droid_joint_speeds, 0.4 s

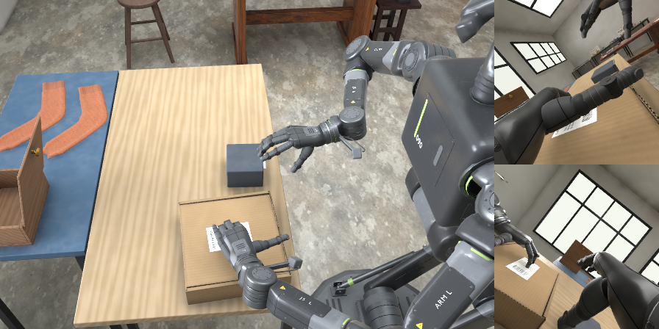R joints 19 62 -64 144 -35 -64 84, 367 -163 186, 63 12 -76, 75 15 65, 96, tips 15 -12 123, 21 106 124, 4 106 125, -13 107 121, -28 103 103. L joints 43 32 -63 79 -61 33 108, 492 7 73, 13 -53 -84, -29 79 -54, 43, tips 123 -19 41, 21 -77 125, 4 -77 125, -13 -79 122, -29 -103 103. Torso joints 361. Base. Camera 509 689 1088, -4 -69 -73, -100 7 0

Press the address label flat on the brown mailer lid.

[0.00, 0.00, 0.00, 0.00, 0.00, 0.00, 0.00, 0.00, 0.000, 0.000, 0.000, 0.000, 0.000, 0.000, 0.000, 0.000, 0.000, 0.000, 0.000, 0.000, 0.000, 0.000, 0.000, -0.05, -0.05, 0.03, -0.09, 0.03, 0.02, -0.11, 0.55, 0.000, 0.000, 0.000, 0.000, 0.000, 0.000, 0.000, 0.000, 0.000, 0.000, 0.000, 0.000, 0.000, 0.000, 0.000, 0.000, 0.000, 0.000, 0.000]
